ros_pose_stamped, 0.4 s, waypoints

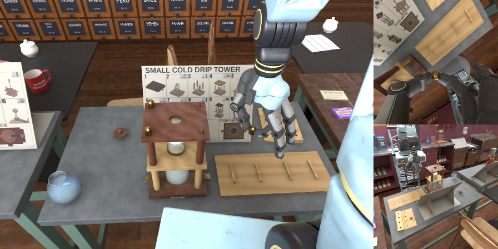R 450 48 286, -1 -1 -100, -56 -83 2, 14, tips 0 -20 175, 30 94 177, 0 17 177, -30 94 176. Camera -33 167 765, 70 9 -71, 13 -99 1
pose: {position: {x: 0.4499, y: 0.0480, z: 0.2864}, orientation: {x: 0.956, y: -0.294, z: -0.002, w: 0.008}}
gripper: {position: 0.0138}
thumb: {thumb_x: 0.0000, thumb_y: -0.0196, thumb_z: 0.1750}
index: {index_x: 0.0303, index_y: 0.0942, index_z: 0.1767}
middle: {middle_x: 0.0000, middle_y: 0.0175, middle_z: 0.1773}
ring: {ring_x: -0.0303, ring_y: 0.0941, ring_z: 0.1759}

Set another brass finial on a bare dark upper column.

pose: {position: {x: 0.4199, y: 0.1327, z: 0.3342}, orientation: {x: 0.969, y: -0.248, z: -0.006, w: 0.009}}
gripper: {position: 0.0000}
thumb: {thumb_x: 0.0000, thumb_y: -0.0099, thumb_z: 0.1711}
index: {index_x: 0.0303, index_y: 0.0949, index_z: 0.1762}
middle: {middle_x: 0.0000, middle_y: 0.0009, middle_z: 0.1705}
